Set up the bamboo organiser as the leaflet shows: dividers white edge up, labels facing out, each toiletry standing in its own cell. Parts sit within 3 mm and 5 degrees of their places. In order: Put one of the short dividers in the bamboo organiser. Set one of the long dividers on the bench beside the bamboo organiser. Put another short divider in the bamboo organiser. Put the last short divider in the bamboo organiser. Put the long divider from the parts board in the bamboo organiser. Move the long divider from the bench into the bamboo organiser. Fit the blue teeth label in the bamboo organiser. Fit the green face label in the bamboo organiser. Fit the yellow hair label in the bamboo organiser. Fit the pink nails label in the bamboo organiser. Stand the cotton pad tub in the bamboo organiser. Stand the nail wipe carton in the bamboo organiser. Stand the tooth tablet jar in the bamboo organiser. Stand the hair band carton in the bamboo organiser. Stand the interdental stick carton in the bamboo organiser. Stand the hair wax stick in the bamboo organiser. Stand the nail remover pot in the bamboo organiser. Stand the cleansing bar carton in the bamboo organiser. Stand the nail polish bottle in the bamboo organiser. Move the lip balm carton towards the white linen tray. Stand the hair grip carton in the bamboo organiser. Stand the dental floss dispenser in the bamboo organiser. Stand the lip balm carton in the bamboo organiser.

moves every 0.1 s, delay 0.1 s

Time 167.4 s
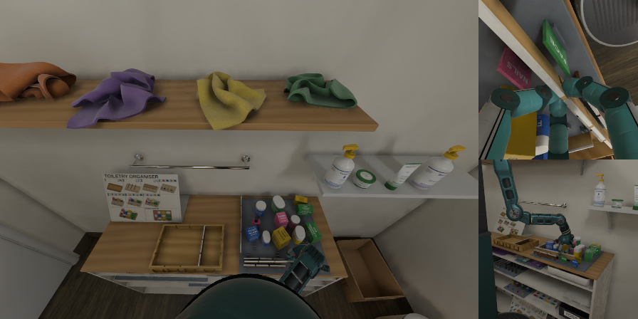C544 R566716305473596506416479450000t500495650i511506653m495503651e517648250 E508544

R500488500
R500489500
R497489501500501500500
R494489502500503501500
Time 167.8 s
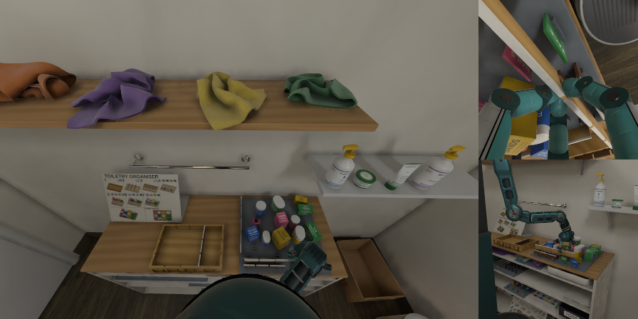C544 R566711305473596507416480450000t500495650i511506653m495503651e516648250 E508544

R491489504500505501500
R487489505499506500500
R483489506499509500500
R479489508499512500500
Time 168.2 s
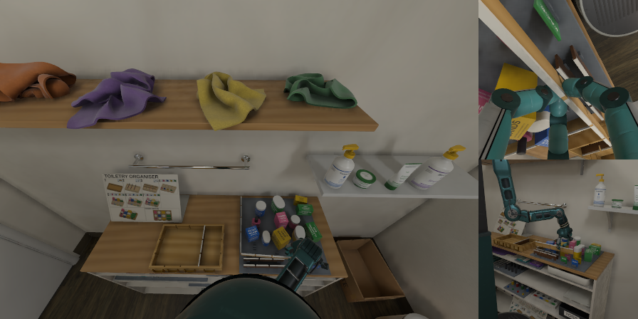C544 R561706307473596508412479458000t500495650i511507653m496503651e514648249 E508544

R473489510499514500500
R467490512499517501500
R461491514499521501500
R456493517498524501500
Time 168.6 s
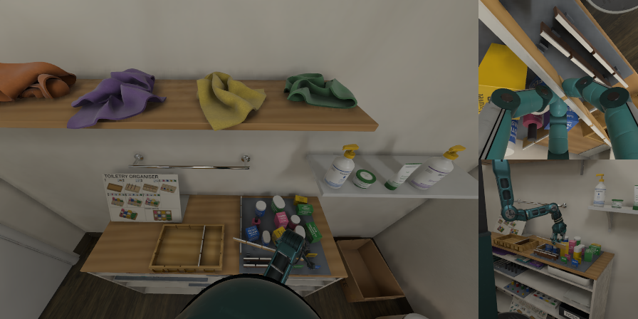C544 R548701312476596513404479480000t500495650i511507653m496503651e509649246 E508544

R452496519498527502500
R449499521499530502500
R447504523499532503500
R445509525500534504500
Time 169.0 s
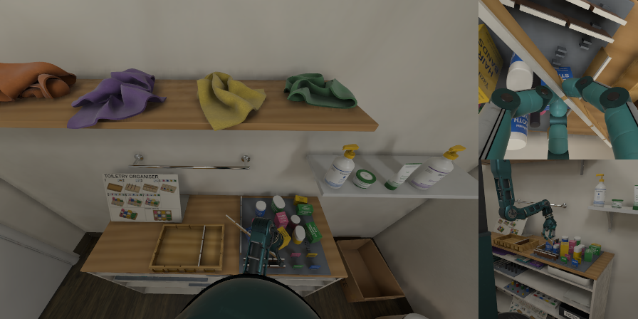C544 R527700320482596520405478522000t500495650i511507653m496503651e507649247 E508544

R446515525500534504500
R448521525500533504500
R454527523501530505500
R463532520502525505500
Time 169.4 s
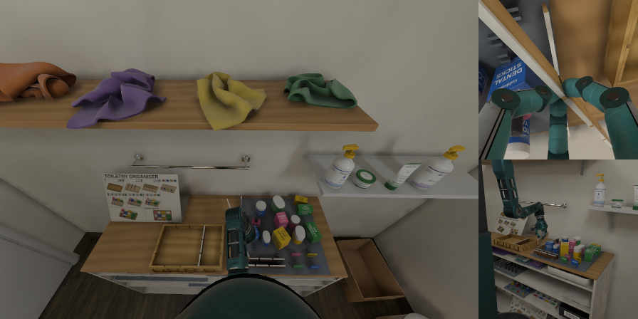C544 R504707331491595528428474564000t500495650i511507653m495503651e504647259 E508544

R476530514501517504500
R489523506
R497514502500502501500
hold
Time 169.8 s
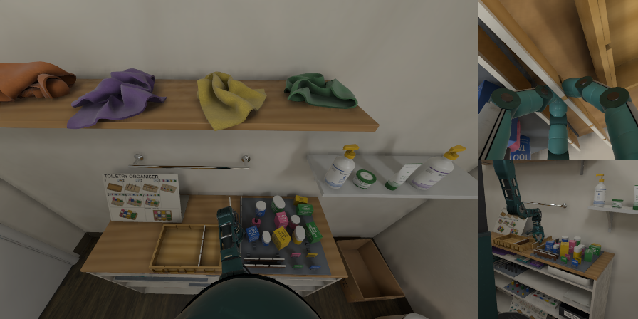C544 R496719336494595531444471577000t500495650i511506653m495503651e500644268 E508544

hold
hold
R501504499501500502500t500512492i476486484m518489486
R501509499501501504500t500510494i480488487m515491489
